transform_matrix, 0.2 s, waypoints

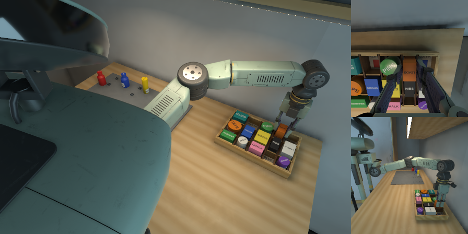R 669 -456 73, -1 0 -100, -24 -97 0, 34. Base. Camera 27 -252 677, 66 24 -71, 35 -94 0
matrix: 0.971 -0.237 -0.005 0.669 -0.237 -0.971 0.001 -0.456 -0.005 0.000 -1.000 0.073; gripper: 0.034
base: 0.000 0.000 0.000

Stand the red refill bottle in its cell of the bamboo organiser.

matrix: 0.971 -0.237 -0.006 0.669 -0.237 -0.971 0.001 -0.455 -0.006 0.000 -1.000 0.096
